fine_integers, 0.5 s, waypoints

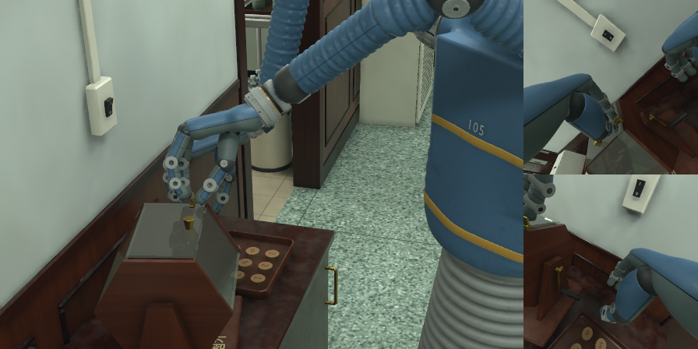R 705 -354 209, 27 14 -95, 86 -48 17, 64, tips 27 30 198, 37 120 200, 7 120 200, -22 121 194. L 793 -142 359, 44 20 -87, -80 53 -28, 8, tips 27 -56 198, 37 -89 200, 7 -92 200, -22 -92 194. Camera 1317 1285 1146, -39 -81 -45, -89 45 -3
70501,-35412,20890,26426,15915,4855,6373,2664,2995,19789,3686,11952,19979,682,11964,19963,-2197,12091,19396,79317,-14230,35864,-13235,22811,-661,821,2700,-5603,19779,3670,-8867,19999,738,-9159,19963,-2182,-9249,19382

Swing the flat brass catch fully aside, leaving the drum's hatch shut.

70445,-35414,20883,26421,15916,4846,6406,2685,2978,19848,3682,11957,19976,758,11935,19909,-2193,12113,19390,79563,-14416,35684,-11598,23712,-1092,51,2765,-6944,19402,3672,-7914,19718,738,-8483,19773,-2183,-8149,19388
